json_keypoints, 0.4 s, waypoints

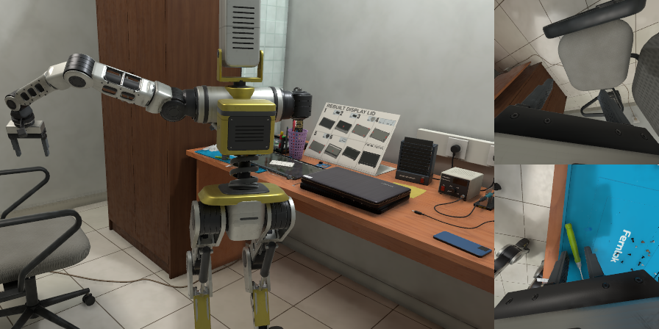R 555 -61 766, 1 0 -100, 82 -57 0, 30. L 232 709 894, 32 -5 -95, 11 99 -1, 86. Base. Camera -1358 317 1320, 93 -24 -29, -23 -97 4
{"right": {"points": [554.0, -61.7, 886.5, 534.2, -47.2, 766.4, 575.5, -75.6, 766.6]}, "left": {"points": [193.7, 714.8, 1007.4, 237.5, 761.6, 893.1, 225.7, 656.8, 894.3]}, "base": [0.0, 0.0, 0.000]}

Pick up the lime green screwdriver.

{"right": {"points": [554.0, -62.7, 886.3, 546.4, -55.7, 766.3, 563.0, -67.1, 766.3]}, "base": [-0.1, 0.0, 0.000]}
